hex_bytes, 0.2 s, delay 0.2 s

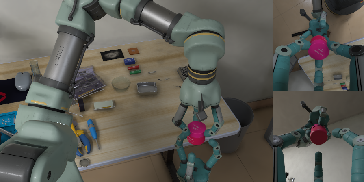R 164 677 511, -7 -99 12, 37 8 92, 65, tips 0 -40 147, 35 20 147, -35 20 147. L 160 615 520, 7 99 -11, -92 2 -39, 38, tips 0 28 145, 22 -13 146, -24 -13 146. Camera 1661, 1 69 72, 100 -2 0

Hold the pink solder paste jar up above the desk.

8008008008008008008A78008008008008008008008008007FC7FE836800800800D67800800800800800800800800800
